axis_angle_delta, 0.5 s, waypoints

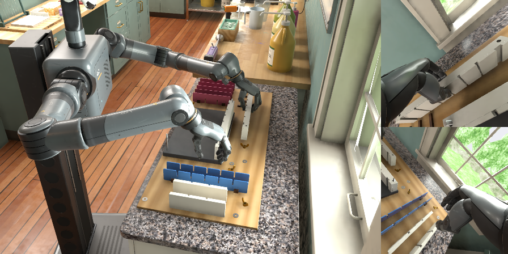R 522 -379 211, 0 1 -100, 100 10 0, 39, tips 17 19 124, 26 74 125, 6 74 124, -15 74 121. L 709 131 71, 0 0 -100, -98 22 0, 18, tips 17 -29 123, 25 -63 125, 6 -64 124, -14 -63 122. Base. Camera 474 -1245 874, -1 84 -55, 100 2 0

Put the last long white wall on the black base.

right position: -0.1 0.0 0.1; rotation: 0.18 -0.98 0.03 0.1; thumb: 0.0 0.0 0.0; index: 0.0 0.1 0.0; middle: 0.0 0.0 0.0; ring: 0.0 0.0 0.0
left position: -2.1 -0.7 9.5; rotation: -0.01 -0.02 -1.00 12.2; gripper: 0.3; thumb: 0.4 -3.5 -1.6; index: -0.2 2.2 -0.8; middle: 0.0 1.1 -0.4; ring: 0.1 0.6 -0.2
base: 0.0 0.0 0.0
